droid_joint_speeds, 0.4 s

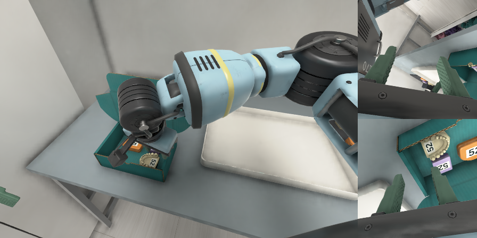R joints 122 13 -99 107 -96 86 -50, 446 -10 989, 24 -8 -97, 59 80 8, 42. L joints 63 80 -32 124 131 -87 -46, 313 273 1056, -27 -65 -71, 96 -8 -28, 63. Torso joints 447. Base. Head -11 44. Camera 171 -16 1365, 71 -14 -69, -20 -98 0

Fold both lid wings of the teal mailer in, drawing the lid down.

[0.12, 0.42, 0.21, 0.16, 0.15, 0.01, 0.77, 0.62, 0.55, -0.97, -0.31, -0.65, -0.73, -0.37, 0.03, 0.61, -0.001, 0.000, 0.000, 0.000, 0.00, 0.00]
